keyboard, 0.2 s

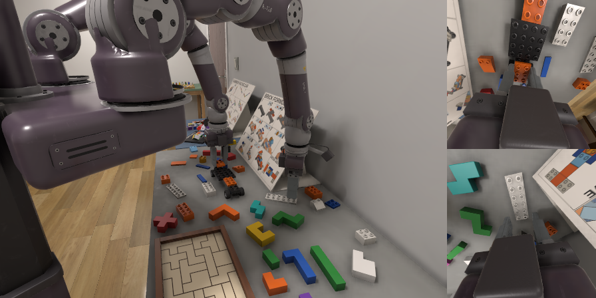R 201 404 669, 0 100 0, 34 0 94, 45. L -28 383 848, -1 100 0, -94 -1 -33, 31. Base. Camera 447, -1 37 93, 100 3 0

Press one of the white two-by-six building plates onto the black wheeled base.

L> d1 f2 s1 x31
